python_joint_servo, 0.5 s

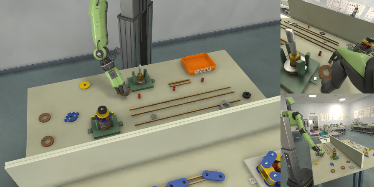R joints -36 38 47 24 77, 112 -522 816, 18 23 -96, 77 -64 0, 37, tips 15 11 113, 15 82 114, 7 43 74, -10 40 66. Torso joints 937. Base. Camera 635 -1286 1749, -34 60 -72, 88 48 -1
arm.servo_j([-0.629, 0.662, 0.816, 0.420, 1.350])
arm.gripper.move(0.037)
arm.move_thumb(0.015, 0.011, 0.113)
arm.move_index(0.015, 0.082, 0.114)
arm.move_middle(0.007, 0.043, 0.074)
arm.move_ring(-0.010, 0.040, 0.066)
torso.move(0.937)
base.move(0.000, 0.000, 0.000)

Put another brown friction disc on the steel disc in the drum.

arm.servo_j([-0.573, 0.628, 0.747, 0.419, 1.326])
arm.move_middle(0.007, 0.043, 0.075)
